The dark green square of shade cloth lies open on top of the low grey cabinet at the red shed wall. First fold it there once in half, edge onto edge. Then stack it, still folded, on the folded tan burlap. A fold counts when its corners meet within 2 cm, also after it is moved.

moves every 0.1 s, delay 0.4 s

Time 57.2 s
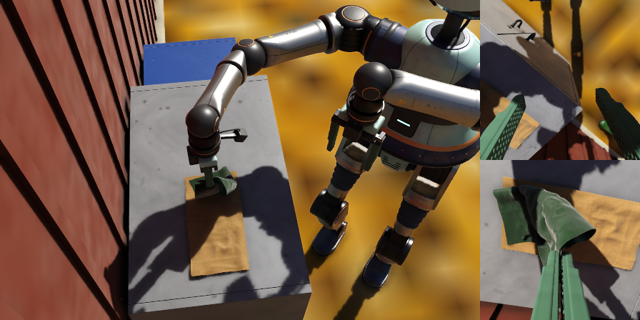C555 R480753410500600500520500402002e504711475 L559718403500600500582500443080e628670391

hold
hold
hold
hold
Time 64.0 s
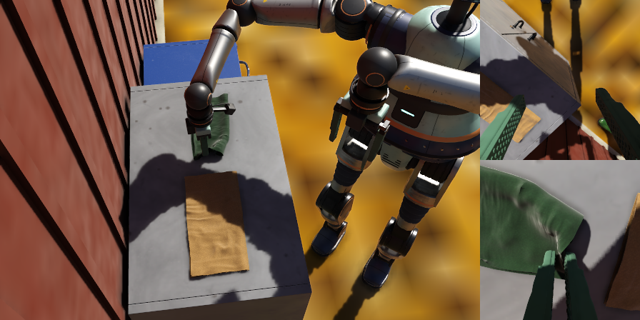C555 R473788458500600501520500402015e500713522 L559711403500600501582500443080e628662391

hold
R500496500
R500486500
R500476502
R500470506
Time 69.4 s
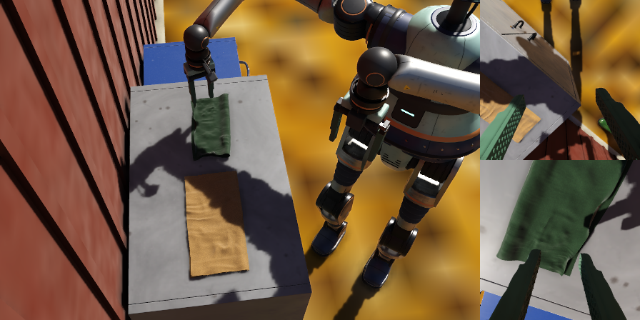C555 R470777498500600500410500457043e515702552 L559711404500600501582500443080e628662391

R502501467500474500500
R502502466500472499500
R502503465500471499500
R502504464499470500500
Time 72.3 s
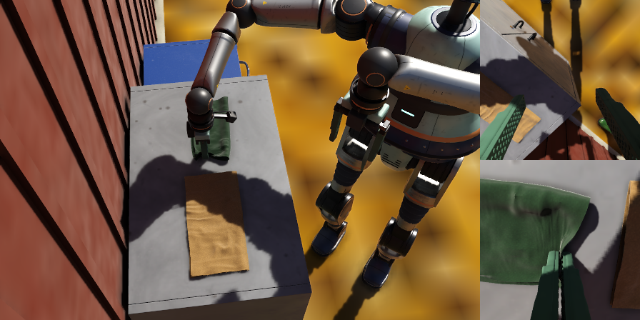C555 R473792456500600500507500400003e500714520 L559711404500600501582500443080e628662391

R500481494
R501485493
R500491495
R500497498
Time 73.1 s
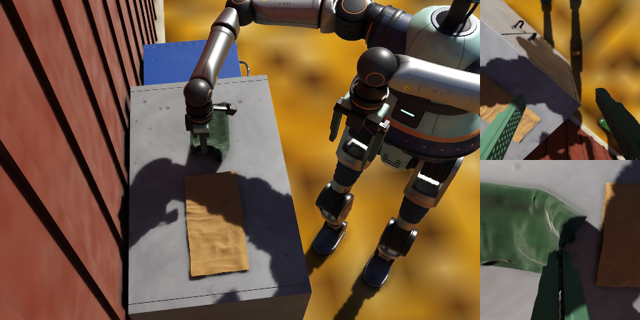C555 R473781454500600500507500400002e500711519 L559711404500600501582500443080e628662391

R503470477500498500500
R504468472500498500500e496490477
R504471466500498500500
R504478463500498500500
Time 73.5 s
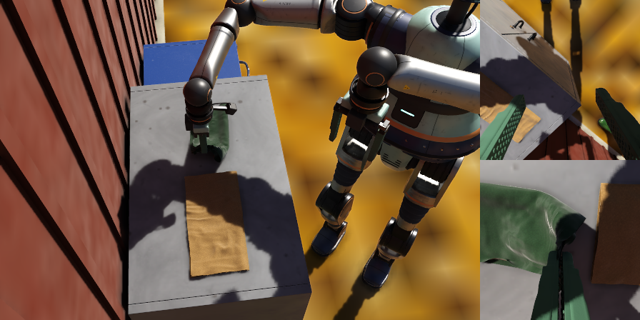C555 R474778451500600500508500400002e500711519 L559711404500600500582500443080e628662391

R505488459
R505496456
R505500455
R505500455
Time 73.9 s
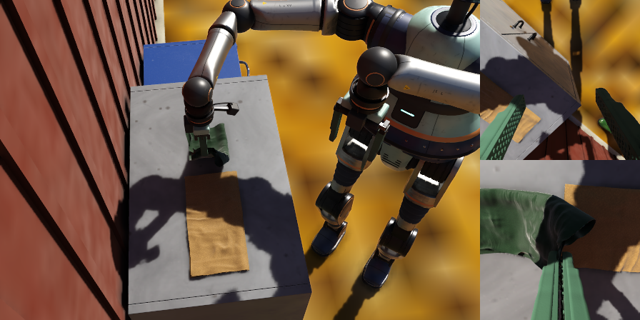C555 R475765439500600500511500401002e498708508 L559711404500600500582500443080e628662391

R505500456
R504501457
R504505462499500502500
R504510466498500503500
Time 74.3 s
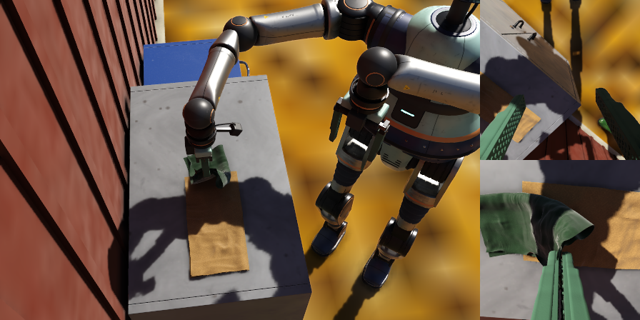C555 R478763422501600500511500401002e499707490 L559711404500600500582500443080e628662391

R503516471496500503500
R502521473495500504500
R502524475495500504500
R502524476494500504500
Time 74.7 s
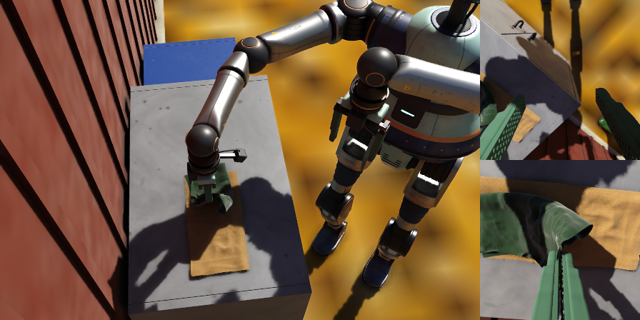C555 R480764402499600500511500401002e506707471 L559711403500600500582500443080e628662391

R502520481494500504500
R501517485495500503500
R501514487496500503500
R502514487496500503500
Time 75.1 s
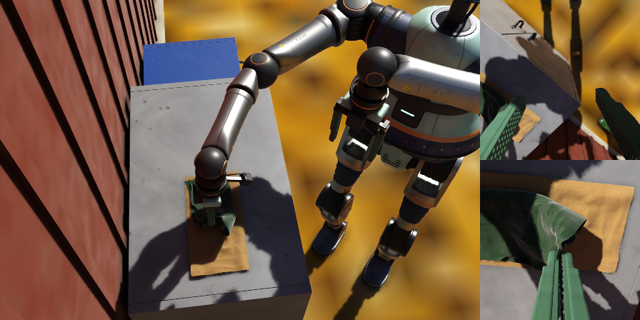C555 R481772392495600494511495401002e512710462 L559711404500600500582500443080e628662391

R502514488496500503500
R501515490495500503500
R500515491495500503500
R500514492496500502530
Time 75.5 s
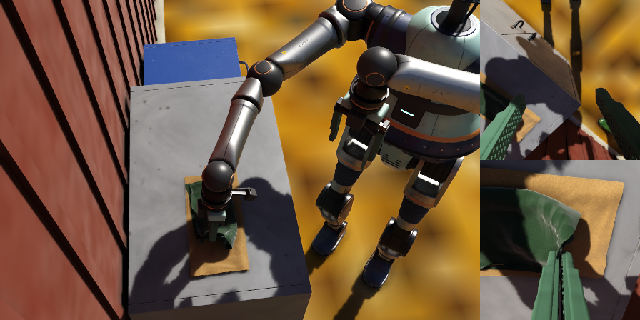C555 R482780384489598486512488402002e514714459 L559711404500600500582500443080e628662391

R501508494497499502500
hold
R500500500500500500500
hold
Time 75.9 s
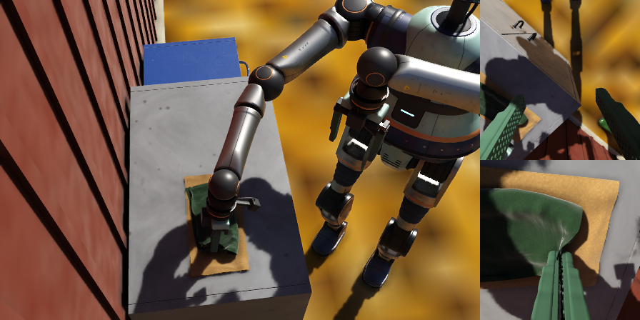C555 R482787380485597480513482403003e515718458 L559711404500600500582500443080e628662391

hold
hold
hold
R499488501501500499500
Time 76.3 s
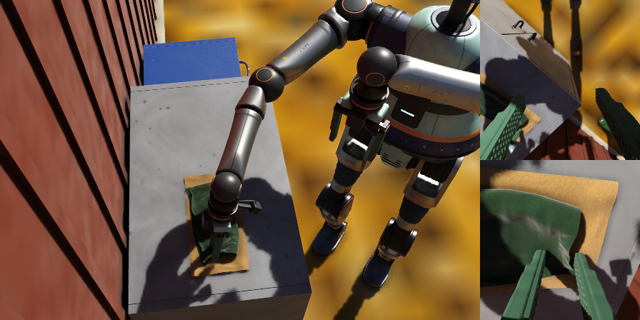C555 R483788379485596478513480403032e516719458 L559711404500600500582500443080e628662391

R499476502502500499500
R499468504502500498500
R500467507503500497540
R502463513505500497540
R505460520507500496540
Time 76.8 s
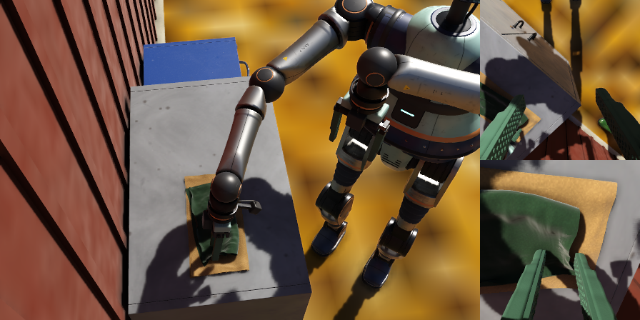C555 R483788379485596479513481403032e516718458 L559711404500600501582500443080e628662391

R507462529507500495534
R509465536507500494500
R510472539507500495500
R511477539507500495500
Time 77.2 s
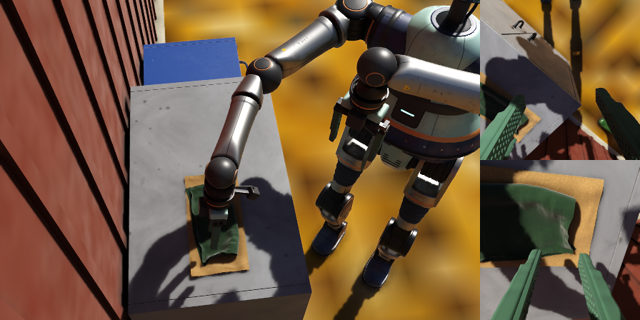C555 R483774381488598482513484402042e513711460 L559711404500600501582500443080e628662391

R510483533506500496500
R507489524504500497500
R504495513503500498500
hold
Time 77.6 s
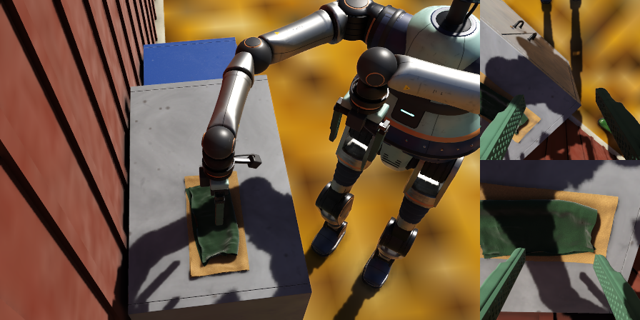C555 R486758394495600492512493401078e507704469 L559711404500600501582500443080e628662391

hold
hold
hold
hold
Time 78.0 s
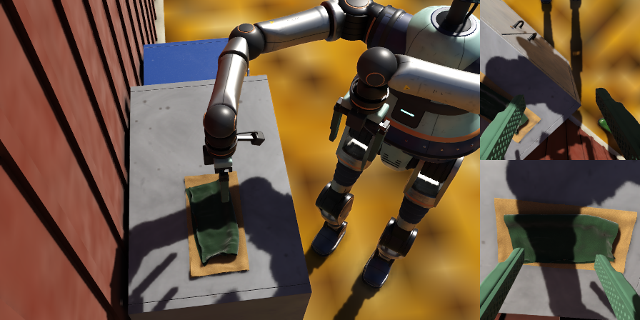C555 R489751407499600500512500401080e503702477 L559711404500600501582500443080e628662391

hold
hold
hold
hold
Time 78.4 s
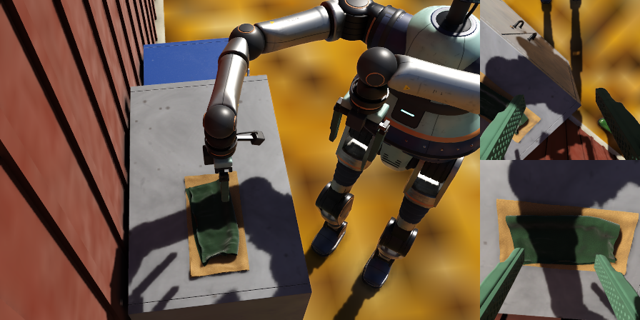C555 R489752407500600500512500401080e503702476 L559711404500600501582500443080e628662391

hold
hold
hold
hold
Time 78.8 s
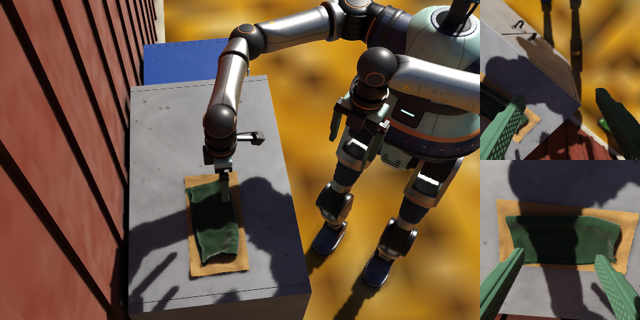C555 R489752407500600500512500401080e503702476 L559711404500600501582500443080e628662391

hold
hold
hold
hold
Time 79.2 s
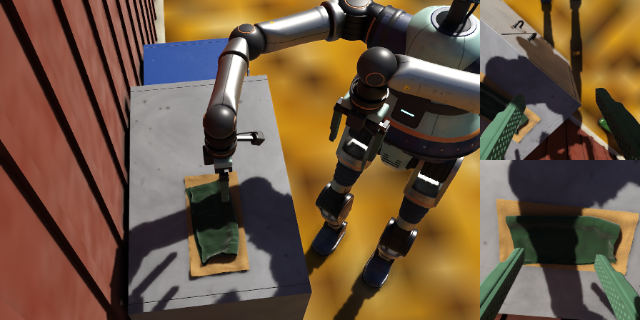C555 R489752407500600500512500401080e503702476 L559711404500600501582500443080e628662391

done
